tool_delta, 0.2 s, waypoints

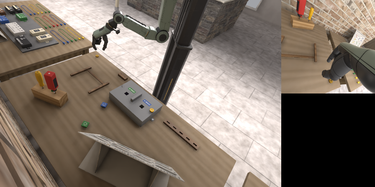R -195 672 1081, -1 100 0, -97 -1 -23, 22, tips 19 28 149, 20 85 150, 8 53 90, -13 49 79. Base. Camera 835, 12 71 70, 99 -17 0

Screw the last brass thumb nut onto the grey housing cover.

R449506508500499498500t500500500i500500500m500500499r500499500 B500500500
